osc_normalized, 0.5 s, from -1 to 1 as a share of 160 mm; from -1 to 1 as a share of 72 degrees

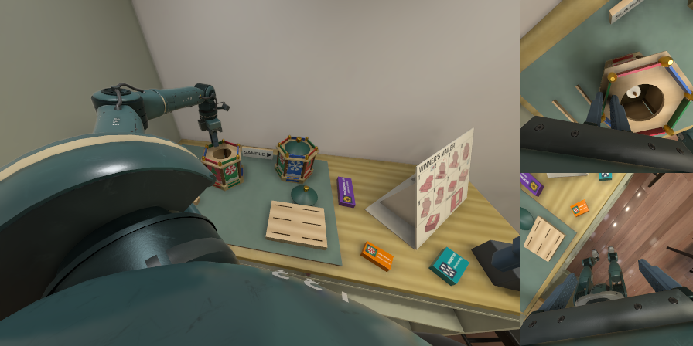R 330 -126 398, 0 0 -100, 0 -100 0, 110. L 366 671 161, -1 0 -100, -14 -99 0, 15. Base. Head 48 44. Camera 84 61 593, 48 54 -69, 74 -67 0

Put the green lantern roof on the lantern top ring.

[0.000, 0.000, 0.000, 0.000, 0.000, 0.000, -1.00, 0.026, -0.056, 0.150, 0.000, 0.001, -0.014, 0.24, 0.000, 0.000, 0.000, 0.000, 0.000]
